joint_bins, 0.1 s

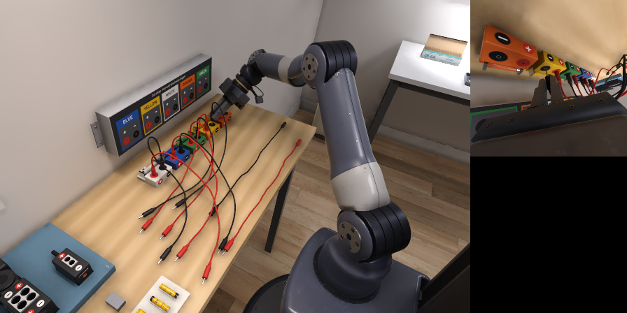R joints 38 53 55 45 80 -106, 607 -226 67, 38 59 -71, -84 55 0, 10. Torso joints 361. Base. Camera 146 486 625, 35 -67 -66, -86 -51 7

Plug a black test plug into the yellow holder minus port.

128 128 130 129 127 126 1 128 128 128 128
